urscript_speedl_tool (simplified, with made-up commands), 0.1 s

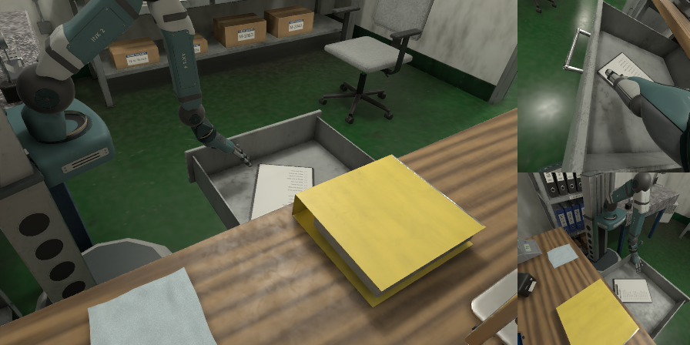R -125 751 932, -25 96 16, 97 24 8, 29, tips 55 104 75, 27 144 97, 4 153 102. Camera 826, 1 65 76, 100 -2 0

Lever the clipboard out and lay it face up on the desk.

speedl(in_tool([-0.025, 0.033, 0.123, 0.00, 0.00, 0.04]), a=5)
rq_move(177)
set_thumb([0.000, 0.000, 0.000])
set_index([0.000, 0.000, 0.000])
set_middle([0.000, 0.000, 0.000])
